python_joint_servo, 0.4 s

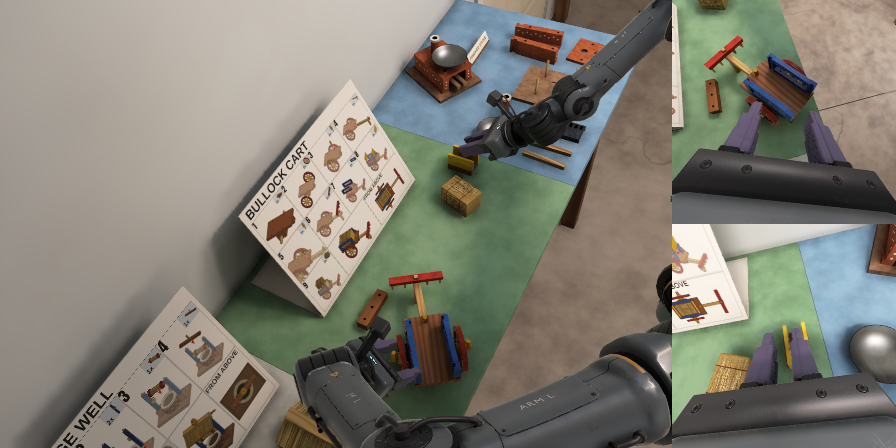R joints 73 62 -122 106 7 -41 -80, 546 -333 91, 77 -1 -64, -1 -100 0, 21. L joints 109 56 -145 101 -26 42 -154, 417 248 177, -20 -67 -71, -91 39 -12, 54. Torso joints 572. Base. Camera 141 681 1234, 39 -48 -79, -85 -51 -12
right.servo_j([1.282, 1.086, -2.134, 1.844, 0.130, -0.721, -1.397])
right.gripper.move(0.021)
left.servo_j([1.908, 0.973, -2.539, 1.769, -0.450, 0.740, -2.693])
left.gripper.move(0.054)
torso.move(0.572)
base.move(0.000, 0.000, 0.000)

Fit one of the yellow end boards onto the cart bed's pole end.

right.servo_j([1.227, 1.011, -2.133, 1.722, 0.170, -0.673, -1.387])
